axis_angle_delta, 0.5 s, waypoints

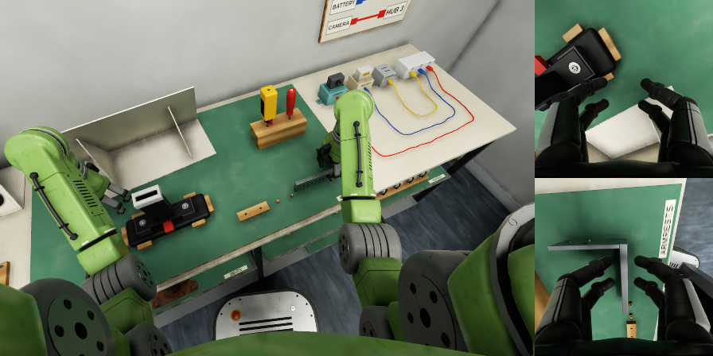R 499 -248 81, 0 0 -100, -96 -29 0, 30, tips 19 -23 147, 18 23 146, -18 23 146, -18 -23 147. L 429 396 107, 0 0 -100, 23 97 0, 46, tips 18 31 147, 18 -31 147, -18 -31 147, -18 31 146. Base. Camera 99 -6 743, 50 -5 -86, -10 -99 0

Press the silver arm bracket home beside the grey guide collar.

right position: 0.0 0.1 -3.8; rotation: 0.81 0.10 -0.58 0.4; gripper: 2.9; thumb: 0.0 0.0 0.0; index: 0.0 0.0 0.1; middle: 0.0 0.0 0.1; ring: 0.0 0.0 0.0
left position: 0.0 0.0 0.0; rotation: 0.21 -0.58 -0.79 0.4; gripper: 4.6; thumb: 0.0 0.0 0.0; index: 0.0 -0.1 0.0; middle: 0.0 -0.1 0.0; ring: 0.0 0.1 0.0
base: 0.0 -0.1 0.0
